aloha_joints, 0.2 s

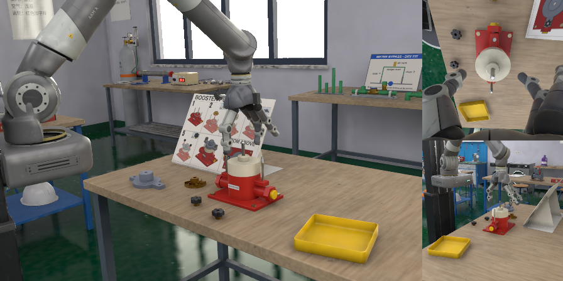R joints 13 32 6 99 -20 57 -31, 615 -85 177, 0 0 -100, 98 19 0, 113, tips 0 -69 176, 30 125 156, 0 67 178, -30 122 159. Torso joints 789. Base. Camera -169 -1080 484, 54 81 -23, 82 -57 -5
[0.232, 0.564, 0.106, 1.724, -0.346, 1.003, -0.545, 0.74, 0.000, -0.069, 0.176, 0.030, 0.125, 0.156, 0.000, 0.067, 0.178, -0.030, 0.122, 0.159, 0.789, 0.000, 0.000, 0.000]

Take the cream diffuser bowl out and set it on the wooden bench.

[0.256, 0.586, 0.137, 1.728, -0.364, 0.978, -0.518, 0.74, 0.000, -0.070, 0.176, 0.030, 0.125, 0.157, 0.000, 0.067, 0.178, -0.030, 0.126, 0.156, 0.789, 0.000, 0.000, 0.000]
